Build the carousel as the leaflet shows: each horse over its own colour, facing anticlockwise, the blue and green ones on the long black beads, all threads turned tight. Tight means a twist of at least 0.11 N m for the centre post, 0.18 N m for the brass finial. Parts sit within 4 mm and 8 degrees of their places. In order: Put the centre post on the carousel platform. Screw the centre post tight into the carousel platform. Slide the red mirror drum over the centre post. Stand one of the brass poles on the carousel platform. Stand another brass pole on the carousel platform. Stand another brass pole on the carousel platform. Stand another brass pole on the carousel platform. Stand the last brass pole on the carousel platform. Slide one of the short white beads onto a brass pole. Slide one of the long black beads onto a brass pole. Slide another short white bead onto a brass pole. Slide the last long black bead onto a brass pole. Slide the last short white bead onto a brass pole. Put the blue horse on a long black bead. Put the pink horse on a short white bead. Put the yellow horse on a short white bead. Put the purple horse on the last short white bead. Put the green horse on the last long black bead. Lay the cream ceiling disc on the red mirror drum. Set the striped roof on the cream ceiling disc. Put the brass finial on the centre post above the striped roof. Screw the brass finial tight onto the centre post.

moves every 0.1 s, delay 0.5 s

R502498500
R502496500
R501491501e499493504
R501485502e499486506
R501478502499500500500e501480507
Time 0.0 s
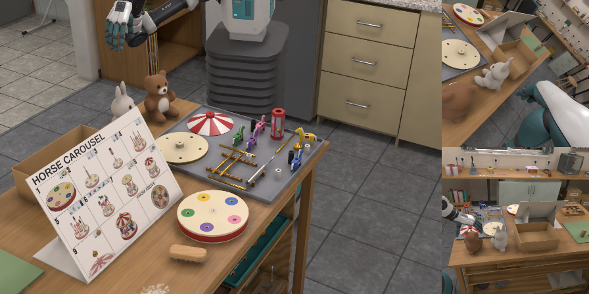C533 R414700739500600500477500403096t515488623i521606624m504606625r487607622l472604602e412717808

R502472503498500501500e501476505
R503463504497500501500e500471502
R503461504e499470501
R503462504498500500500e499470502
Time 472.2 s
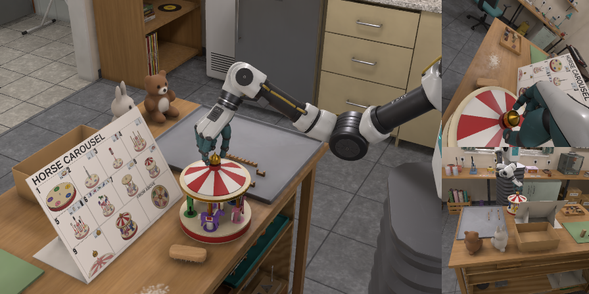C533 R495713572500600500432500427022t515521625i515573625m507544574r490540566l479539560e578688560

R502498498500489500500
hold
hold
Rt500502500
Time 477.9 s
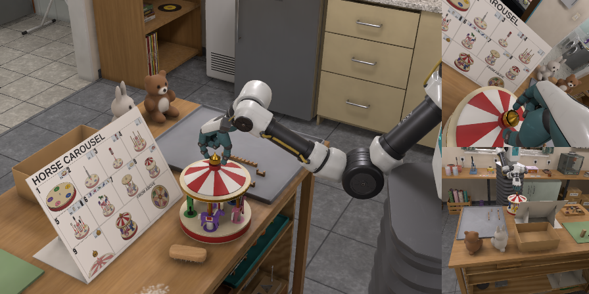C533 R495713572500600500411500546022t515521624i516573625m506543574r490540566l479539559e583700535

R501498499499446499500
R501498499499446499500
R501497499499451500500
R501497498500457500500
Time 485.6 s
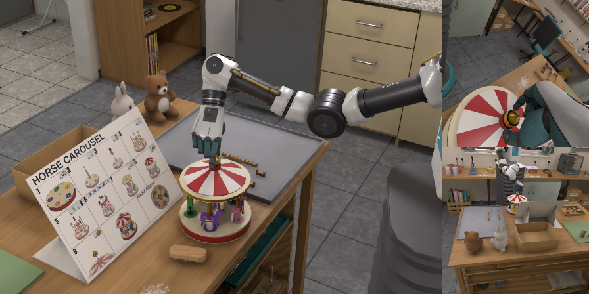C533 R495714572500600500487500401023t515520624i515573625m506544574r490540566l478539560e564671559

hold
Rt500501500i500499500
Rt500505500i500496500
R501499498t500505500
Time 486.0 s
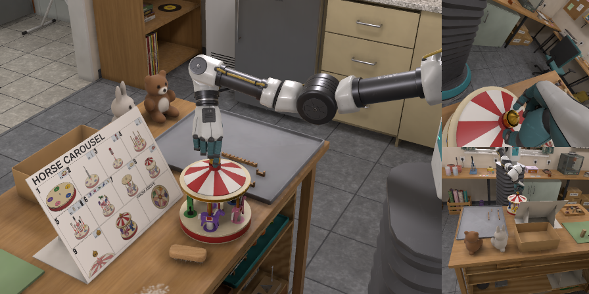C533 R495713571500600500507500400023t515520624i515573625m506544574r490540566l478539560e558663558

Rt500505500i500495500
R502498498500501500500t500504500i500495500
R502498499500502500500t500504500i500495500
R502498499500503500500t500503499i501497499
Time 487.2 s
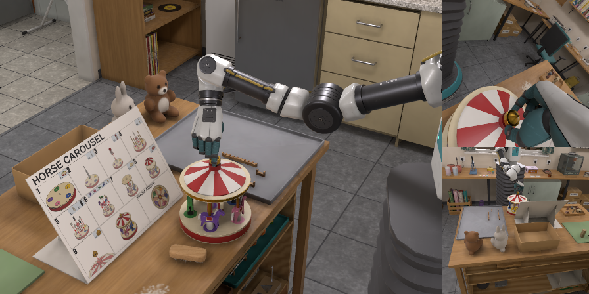C533 R495714572501600500485500401013t514527624i516567625m507544572r490540564l479539558e562670559

R501498498500554500500
R501498498500555500500t504513497m500500497r500501498l500501498
R500498499500555500500
R500498499501555500500
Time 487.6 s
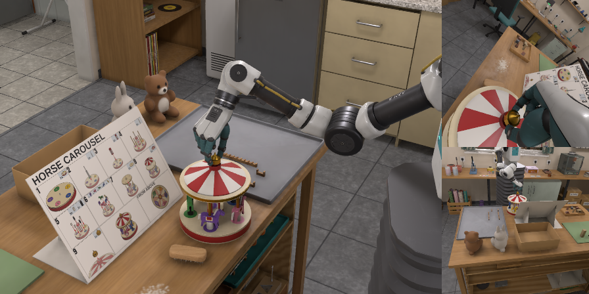C533 R495714572500600500430500428013t514528624i515567625m507544568r490540560l479539555e577687560

R501498498501555499500m500501499r500501499l500501499
R501498498501554499500
R500498498501554499500
R500498498501554499500r499501499l500501499
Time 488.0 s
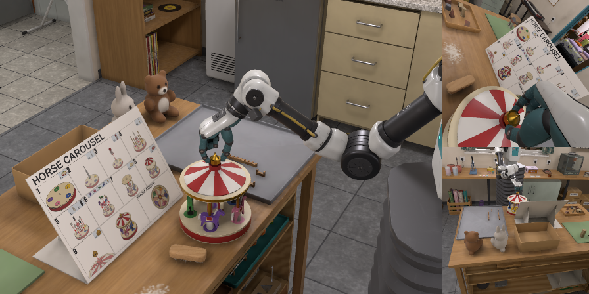C533 R495714572500600499400500494013t514528624i515567625m507544565r490541558l479540553e586698550

R500498498501555499500
R500498498500555499500
R500498499500555499500
R500498499500554499500
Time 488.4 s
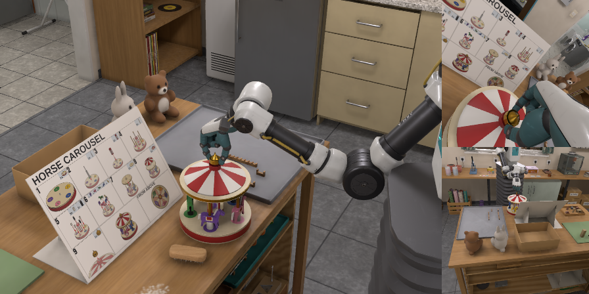C533 R495714572499600499429500570014t516527624i515567625m507545563r490542557l478541551e581698529

R501498499501554499500
R501497499501548500500
R501497499500535500500
R502497499500521500500
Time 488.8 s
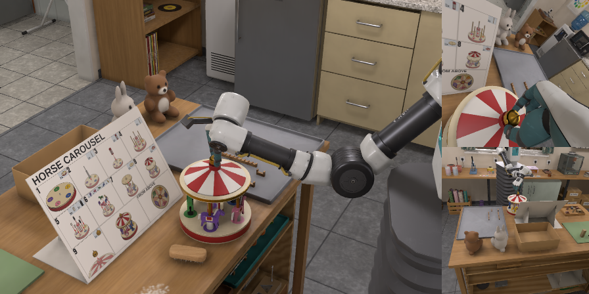C533 R495714571500600499486501599014t516527624i515567625m507545563r490542556l478542551e573692525

hold
R502497499500503500500
hold
hold
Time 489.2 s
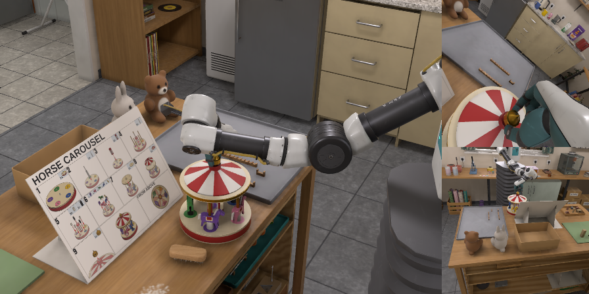C533 R495714571500600500556500583014t515527624i515566625m507545563r490542556l478542551e558674529

R500498499500499500500t501512497i501490498r500501500
Rt500504499i500496499
R501498499500497500500t500499500i500501500r500499500
R501498499500492500500t500497500i500503500r500499500
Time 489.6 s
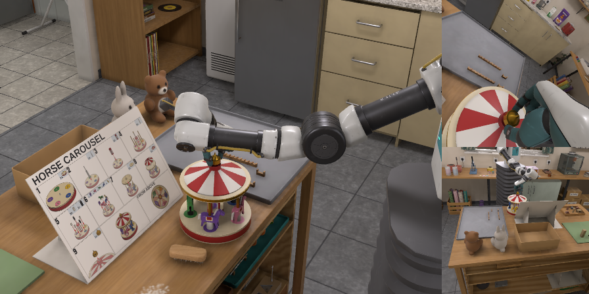C533 R495714571500600500563500578014t516527624i515566625m507545563r490542556l478542551e557672529

R501498499500477500500t500495500i500505500
R500498499500460500500
R502499498500450500500i500502500m500499502r500500501l500499501
R502498498500447500500m500499505r500500504l501497503
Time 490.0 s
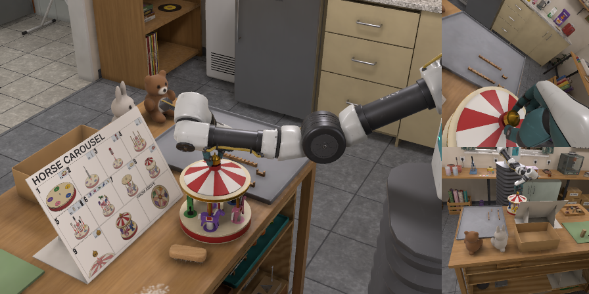C533 R495714571500600500562500579015t515526624i515567625m507545563r490543556l478542551e556672529

R502499498500446500500m500498507r500499507l500499504
R501499499501446500500i500501500m500499507l501498504
R500499499501446501500m500500506l501499505
R500498499500446501500r500500502
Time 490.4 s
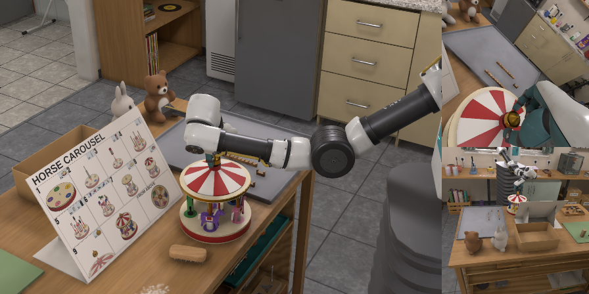C533 R495714572500600500528500596022t515522624i515572625m507545563r490542556l478542551e562680527

R501498499500446500500r500500502
R501498499500445500500r500500502l500500502
R501498499500445500500r500500502
R501498499500445500500
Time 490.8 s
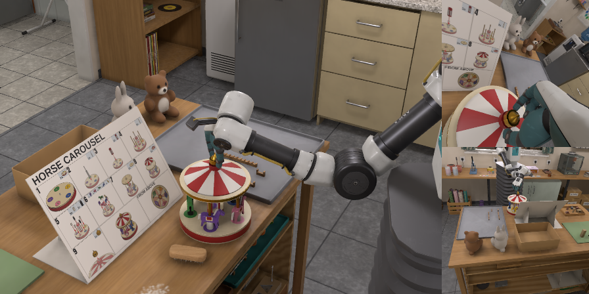C533 R495714571500600500457500590022t515521624i515572625m507543571r490541562l478539555e575694525

R501498499500445500500r500499501
R501498499499446500500
R501498499499446500500
R501498499499446500500
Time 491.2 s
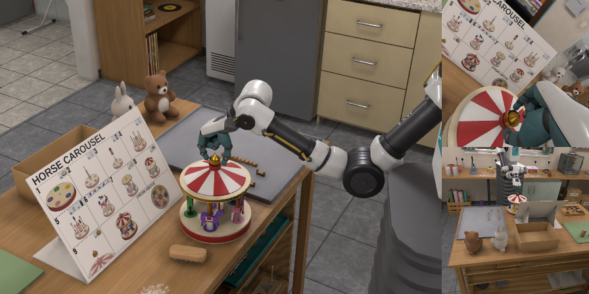C533 R495714572500600500407500537022t515521624i515573625m507544574r490541565l479539559e583700535

R501498499499446500500
R501497499499447499500
R501497499500451500500
R501497498500456500500
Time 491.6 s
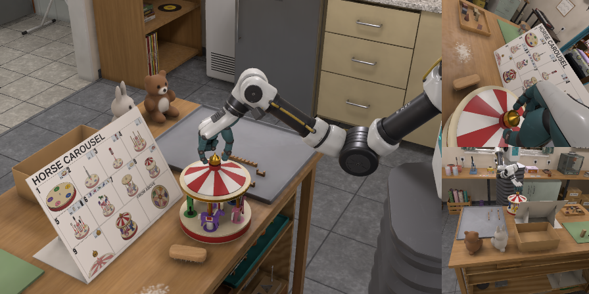C533 R495714572500600501410500456022t515521624i515573625m507544574r490540566l479539560e583694556

R502498499500462500500
R501497499500470500500
R502497499500479500500
R502498498500489500500
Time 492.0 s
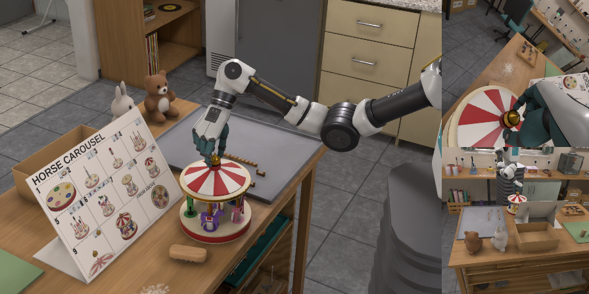C533 R495714572500600500454500411022t515521624i515573625m507544574r490540566l479539560e574684560

R502498498501496500500
hold
hold
Rt500501500i500499500
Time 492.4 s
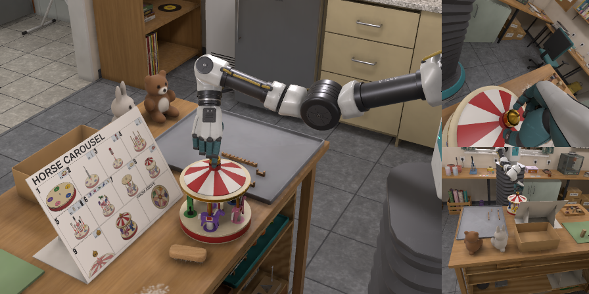C533 R495714572500600500500500400022t515521624i515573625m507544574r490540566l479539560e561667559

R502498499t500505500i500495500
hold
R502498499500501500500t500505500i500495500
Rt500504500i500495500
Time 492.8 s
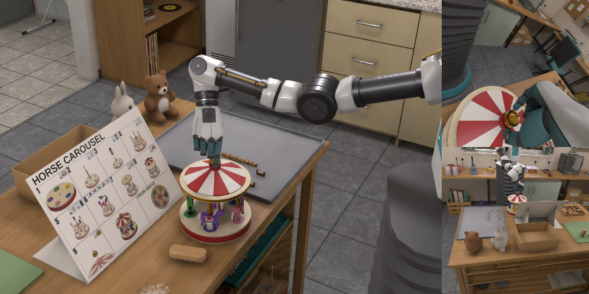C533 R495714572500600500507500400022t515521624i515573625m507544574r490540566l479539560e558663558

R502498499500502500500t500504500i500499500
R502498499500506500500i501496499
R501499499500516500500t501508498i502491498m500500498r500501498l500501498
R501499498500526500500t502513496i502485496m500500497r500500497l501500497
R502498498500533500500m500500497r500500497l501501497
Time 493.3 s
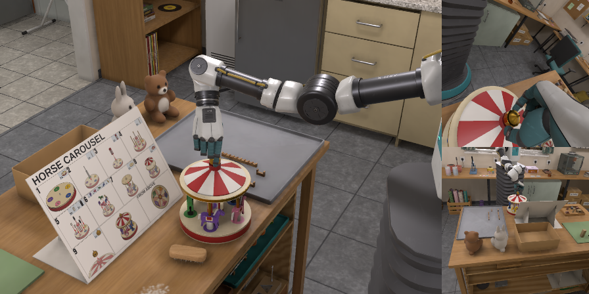C533 R495714572500600500506500400015t515526624i515569625m507544574r490540566l479539560e558663558

R502498499500540500500t502514496i502485496m500500497r500500497l501501497
R501498499500547500500i502485496m500500497r500500497
R501498499500553500500m500500497r500500497l500500498
R501498498500555501500m500500497r500500497l500500498
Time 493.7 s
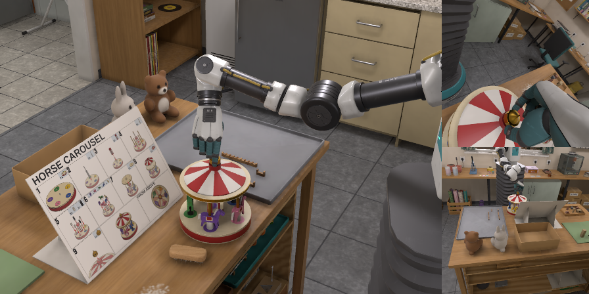C533 R495714572500600500492500400013t515528624i516568625m507544573r490540565l478539558e561667559

R501498498500554501500
R501498498500555500500m500500497r500501497l500501498
R501498499500554500500
R501498499501554500500
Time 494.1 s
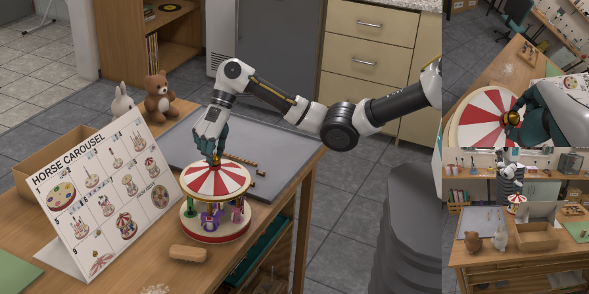C533 R495714572501600500432501427013t515528624i516567625m507544568r490540561l479540555e578688560

R501498499501554499500m500501498r500501499l500501499
R501498499501555499500
R501498499500555499500
R501498499501554500500r499501499l500500499
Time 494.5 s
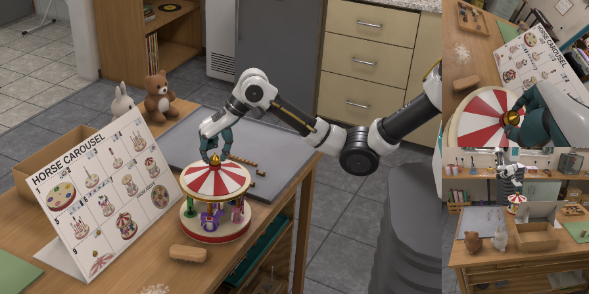C533 R495714572500600499401500483013t515528624i515567625m507544565r490541558l479541553e585697553

R501498499501554499500
R501498499501554499500
R501498499501555500500
R501498499501555500500
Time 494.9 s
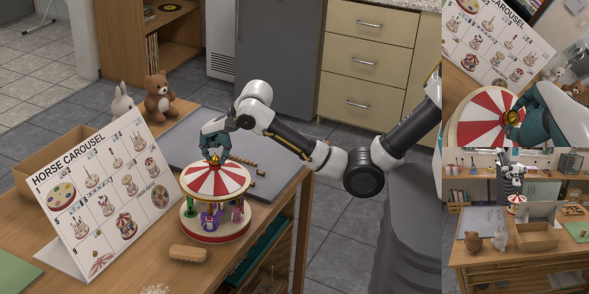C533 R495714572500600499416500555013t515528624i515567625m507545563r490542557l478542551e584700535

R501498499500555500500
R501498500500554500500
R501497500500544500500
R502497500500529500500
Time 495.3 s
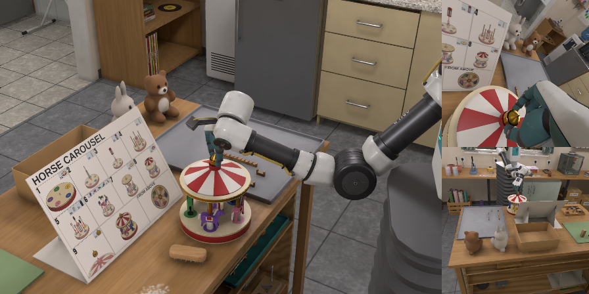C533 R495714571500600499475501597013t516528624i516567625m507545563r489542556l478542551e575694525

R502497499500515500500
hold
hold
R501498499500500500500
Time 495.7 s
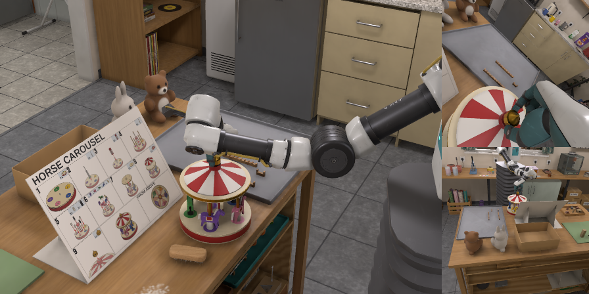C533 R495714571500600500546500589013t515527624i515566625m507545563r489542556l478542551e562680527

hold
hold
Rt502509498i501492498
R501498500500499500500t500502500i500499500
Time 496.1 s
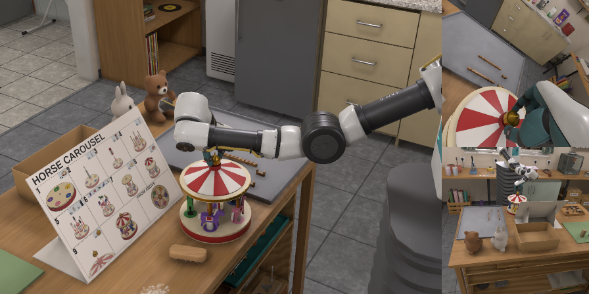C533 R495714571500600500562500578014t515527624i516566625m507545563r489542556l478542551e556672529

R501498500500497500500t500498500i500502500
R501498499500492500500t500497500i500504500
R501499498500477500500t500496500i500505500
R501499498500460501500
R502499498500450501500m500499503r500499502l500499501
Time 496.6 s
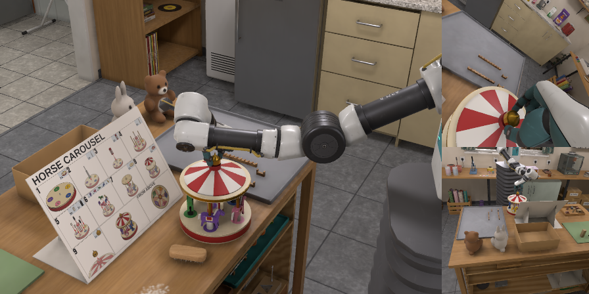C533 R495714572500600500562500578014t515527624i515566625m507545563r489542556l478542551e556672529

R502498498500446500500m500499506r501497503l501497503
R501498499501446500500r500499506l500499504
R501498499501446500500m499500506r500499504l501499503
R501498499501446500500i500501500m499500506r500500503l501500506
